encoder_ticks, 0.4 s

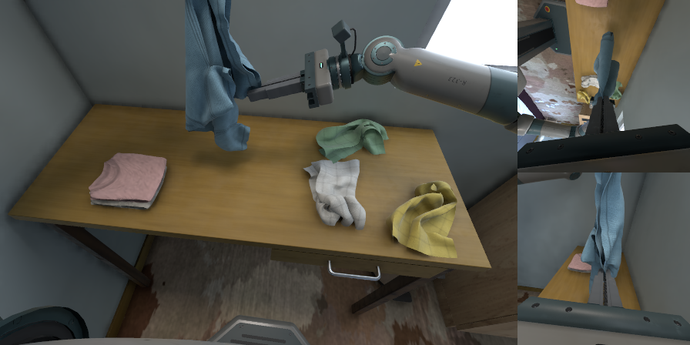R joints 81 35 -85 101 -50 32 -51, 606 78 1069, -1 94 -35, 100 1 0, 3. L joints 113 44 -80 89 -53 89 -17, 594 171 1273, 0 -52 -85, 95 27 -16, 3. Torso joints 697. Base. Head 7 53. Camera 130 10 1413, 60 7 -80, 12 -99 0
2975,2446,1077,3201,1476,2413,1465,3,3332,2554,1133,3066,1442,3066,1853,3,697,0,0,2048,2127,2648

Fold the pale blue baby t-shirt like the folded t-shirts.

3151,2482,993,3224,1461,2515,1585,6,3302,2590,1158,3075,1453,3050,1774,0,696,0,0,2048,2126,2647
